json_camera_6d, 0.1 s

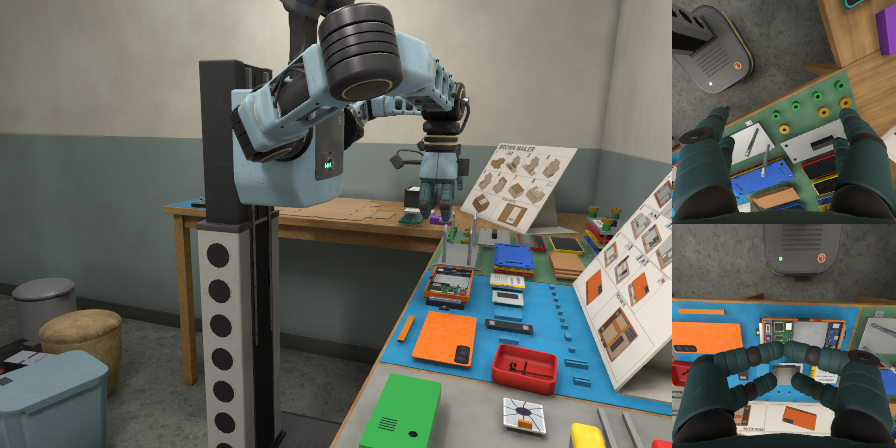R 187 -2 855, -2 98 21, 30 -19 93, 0, tips 19 -7 109, 19 7 108, -19 15 109, -19 -15 109. L 303 -106 1300, -2 98 21, 73 -13 67, 112, tips 19 66 131, 19 -66 131, -19 -66 131, -19 66 131. Base. Camera 321, 1 -98 -21
{"right": {"position": [0.187, -0.002, 0.855], "rotation": [-0.954, -0.078, 0.289, 0.299, -0.193, 0.935], "gripper": 0.000, "thumb": [0.019, -0.007, 0.109], "index": [0.019, 0.007, 0.108], "middle": [-0.019, 0.015, 0.109], "ring": [-0.019, -0.015, 0.109]}, "left": {"position": [0.303, -0.106, 1.300], "rotation": [-0.679, -0.165, 0.716, 0.734, -0.131, 0.666], "gripper": 0.112, "thumb": [0.019, 0.066, 0.131], "index": [0.019, -0.066, 0.131], "middle": [-0.019, -0.066, 0.131], "ring": [-0.019, 0.066, 0.131]}, "base": [0.000, 0.000, 0.000]}

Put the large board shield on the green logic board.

{"right": {"position": [0.187, -0.002, 0.856], "rotation": [-0.954, -0.078, 0.289, 0.298, -0.192, 0.935], "gripper": 0.001, "thumb": [0.019, -0.006, 0.108], "index": [0.019, 0.005, 0.107], "middle": [-0.019, 0.012, 0.108], "ring": [-0.019, -0.012, 0.108]}, "left": {"position": [0.302, -0.106, 1.300], "rotation": [-0.679, -0.164, 0.716, 0.734, -0.132, 0.666], "gripper": 0.112, "thumb": [0.019, 0.066, 0.131], "index": [0.019, -0.066, 0.131], "middle": [-0.019, -0.066, 0.131], "ring": [-0.019, 0.066, 0.131]}, "base": [-0.007, -0.002, -0.031]}
